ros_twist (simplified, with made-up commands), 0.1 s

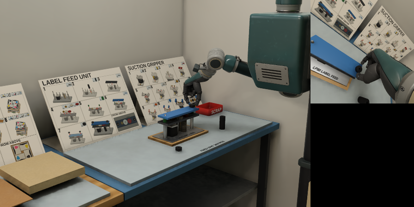R 544 -177 144, 1 0 -100, 100 -1 1, 19, tips 15 23 124, 15 71 126, 6 43 74, -10 40 66, -21 39 59. Base. Camera -529 1175 597, 67 -70 -26, -72 -69 0

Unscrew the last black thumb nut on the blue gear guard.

twist: {linear: {x: -0.004, y: 0.001, z: -0.029}, angular: {x: 0.00, y: 0.00, z: 0.00}}
gripper: {position: 0.020}
thumb: {thumb_x: 0.000, thumb_y: 0.000, thumb_z: 0.000}
index: {index_x: 0.000, index_y: 0.000, index_z: 0.000}
middle: {middle_x: 0.000, middle_y: 0.000, middle_z: 0.000}
ring: {ring_x: 0.000, ring_y: 0.000, ring_z: 0.000}
little: {little_x: 0.000, little_y: 0.000, little_z: 0.000}
cmd_vel: {linear: {x: 0.000, y: 0.000}, angular: {z: 0.00}}
